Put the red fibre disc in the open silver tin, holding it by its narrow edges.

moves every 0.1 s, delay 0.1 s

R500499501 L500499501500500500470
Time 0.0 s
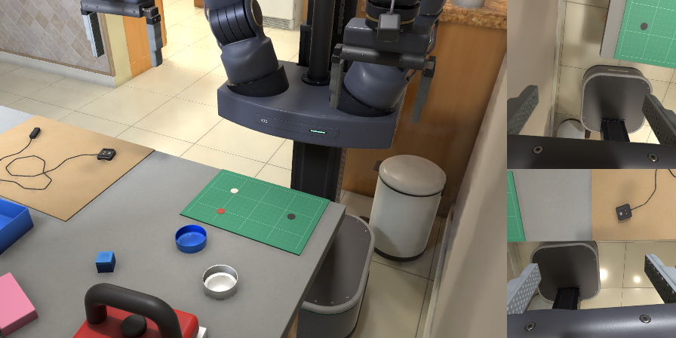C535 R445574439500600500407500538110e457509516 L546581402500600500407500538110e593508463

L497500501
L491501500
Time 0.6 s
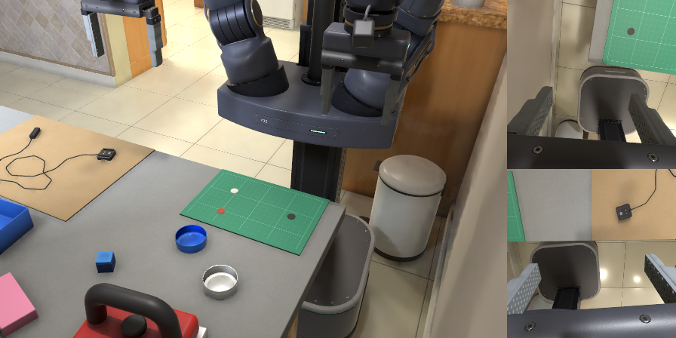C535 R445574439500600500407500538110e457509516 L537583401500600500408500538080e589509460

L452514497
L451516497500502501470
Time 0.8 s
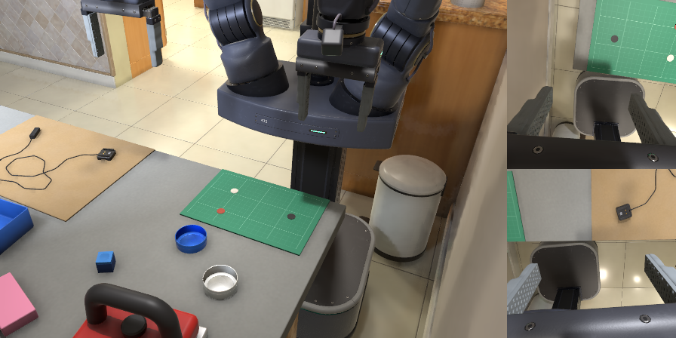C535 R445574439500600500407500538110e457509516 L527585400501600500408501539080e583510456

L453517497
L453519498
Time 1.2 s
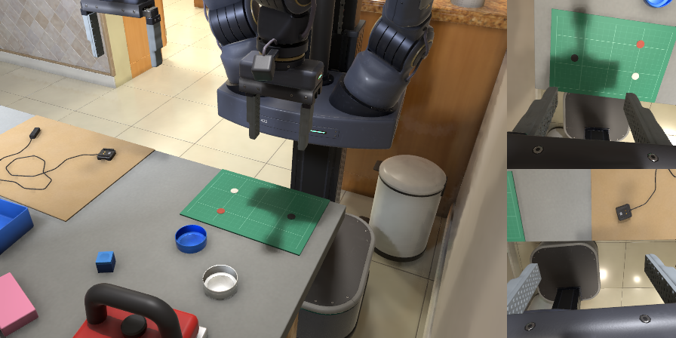C535 R445574439500600500407500538110e457509516 L507593399500600501409500540062e568517449

L459525498500502501500
L462528497
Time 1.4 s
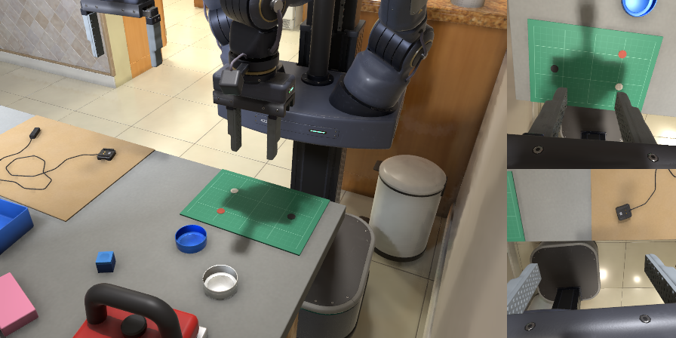C535 R445574439500600500407500538110e457509516 L498598398501600500409501541050e560521446

L469528498
L477527499499501500470
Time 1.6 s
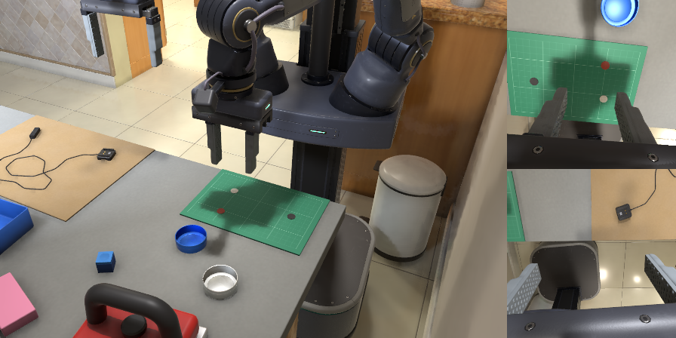C535 R445574439500600500407500538110e457509516 L490604398500600501409500542050e554526443

L487521500
L494516500
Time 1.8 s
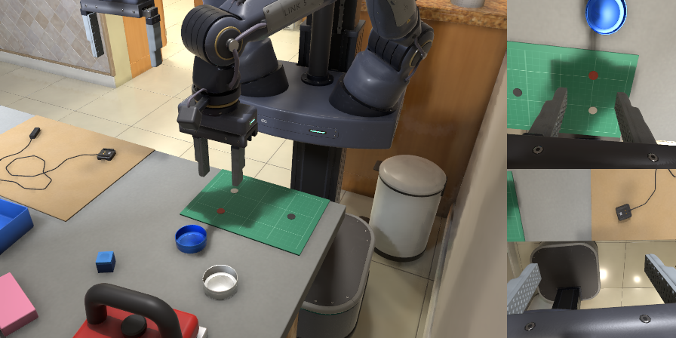C535 R445574439500600500407500538110e457509516 L486609397501600500410500543050e549531442

L499509500500501501500
hold
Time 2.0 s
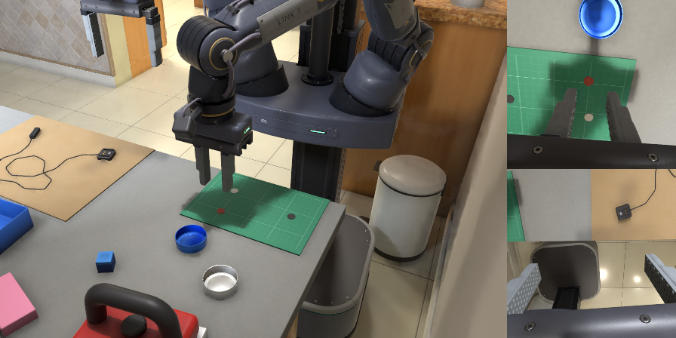C535 R445574439500600500407500538110e457509516 L485612397500600500410500543023e547532442

hold
hold
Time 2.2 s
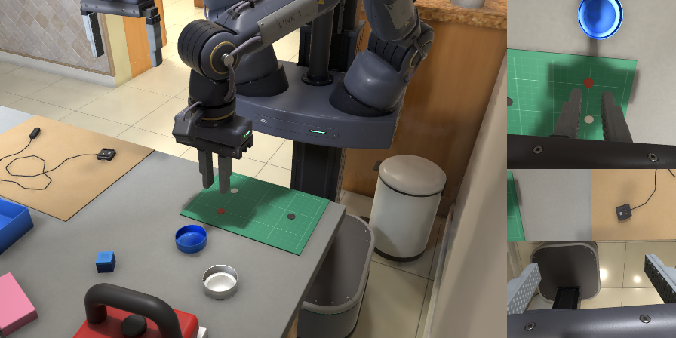C535 R445574439500600500407500538110e457509516 L485613397500600500410500544020e547533441

L501499501
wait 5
L502498501
hold
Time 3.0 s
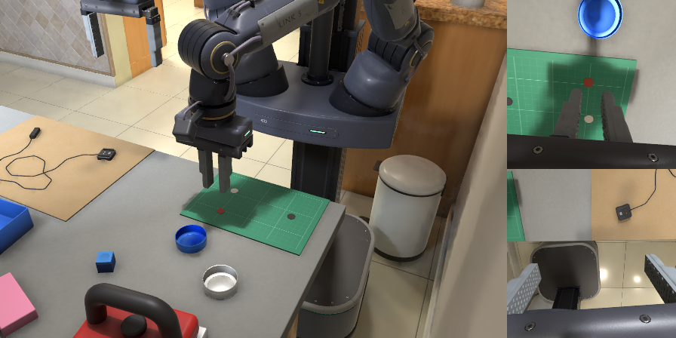C535 R445574439500600500407500538110e457509516 L485613397500600500410500544020e547533441

hold
hold
L502504501
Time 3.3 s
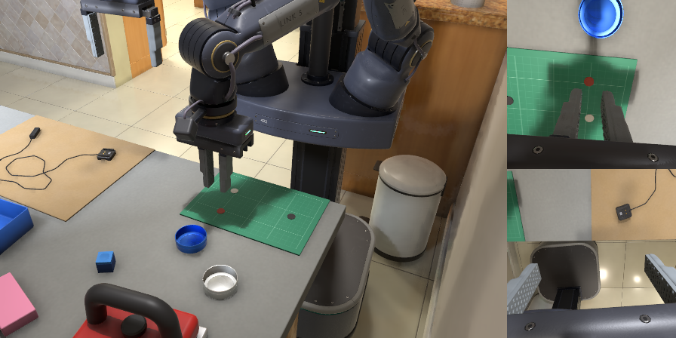C535 R445574439500600500407500538110e457509516 L485613397500600500410500544020e547532441

L503509502
L504515502
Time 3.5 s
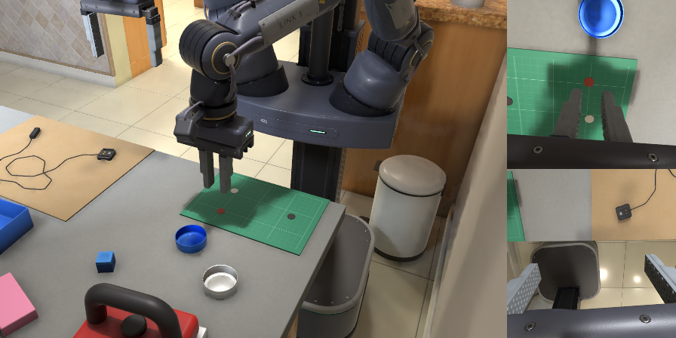C535 R445574439500600500407500538110e457509516 L485614398500600500410500544020e547532441

L503518502
L503519501
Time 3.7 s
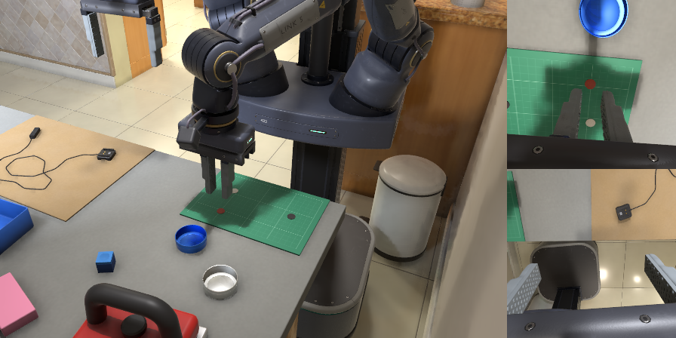C535 R445574439500600500407500538110e457509516 L486617398500600500410500544020e547533441

L502518501
L501514500
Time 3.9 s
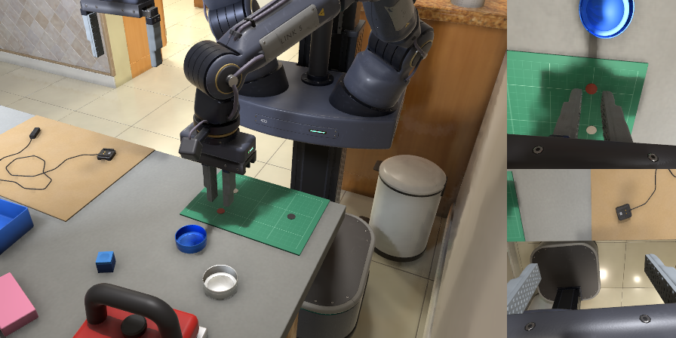C535 R445574439500600500407500538110e457509516 L486621398500600500410500544020e547534440

L501510501
L501507501
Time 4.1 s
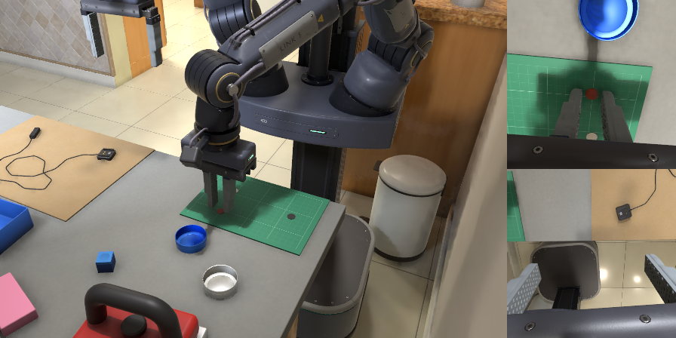C535 R445574439500600500407500538110e457509516 L486624398500600500410500544020e546535439

L501504501
L501502500
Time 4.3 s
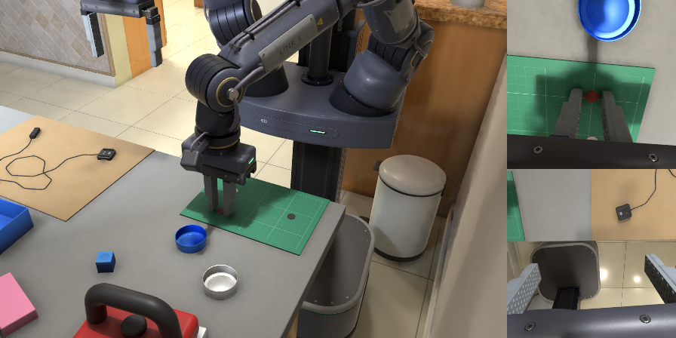C535 R445574439500600500407500538110e457509516 L486625398500600500410500544020e546536439

hold
hold
L501500501500501500494
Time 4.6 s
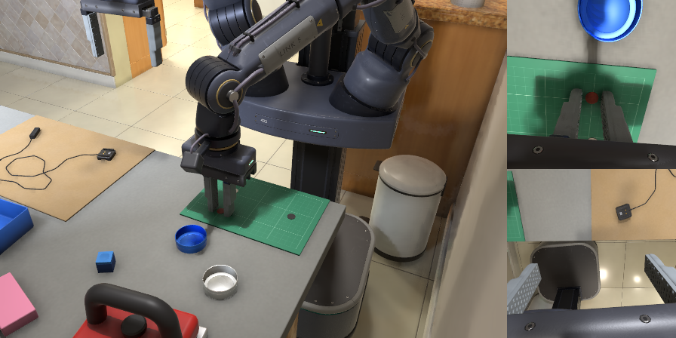C535 R445574439500600500407500538110e457509516 L486626398500600500410500544020e546536439

hold
hold
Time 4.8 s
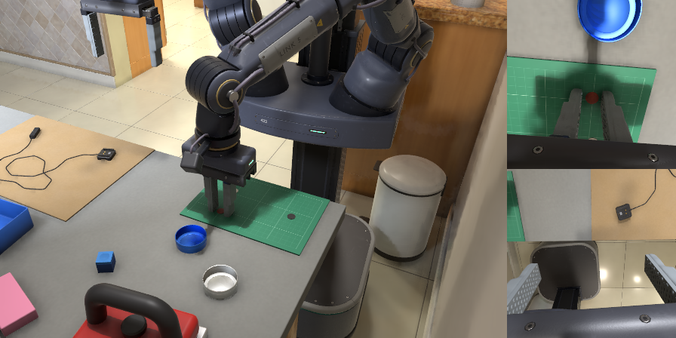C535 R445574439500600500407500538110e457509516 L486626398500600500410500545020e546536439

hold
L500500501
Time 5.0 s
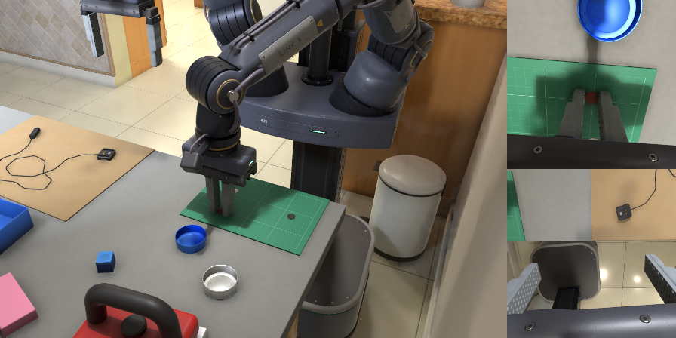C535 R445574439500600500407500538110e457509516 L486626398500600500411500545014e546536439

hold
hold
L500500501500500500497
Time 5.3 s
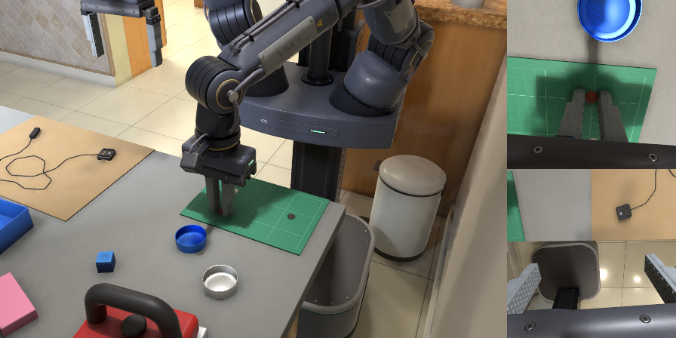C535 R445574439500600500407500538110e457509516 L486626398500600500410500545014e546536439

hold
hold
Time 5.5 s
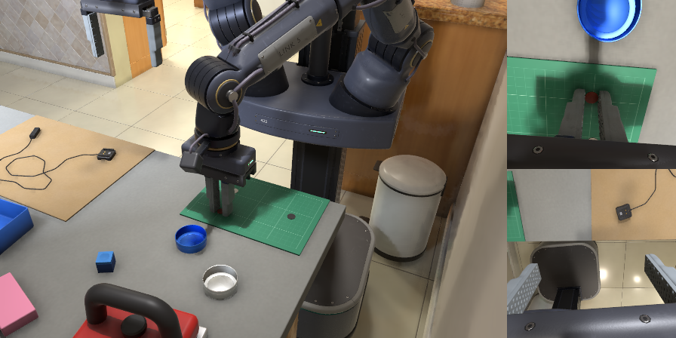C535 R445574439500600500407500538110e457509516 L486626398500600500410500545014e546536439

hold
hold
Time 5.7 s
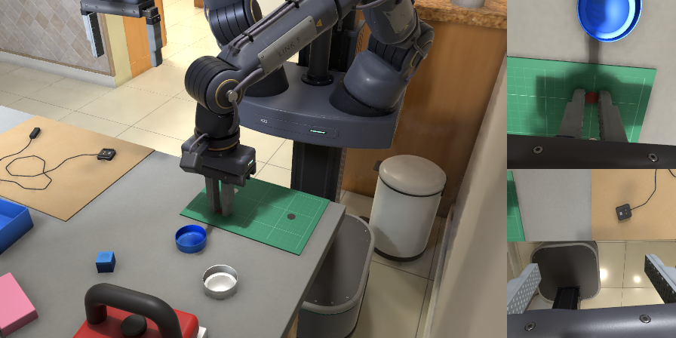C535 R445574439500600500407500538110e457509516 L486626398500600500410500545014e546536439

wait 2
L497500503
L492500505
L484500509
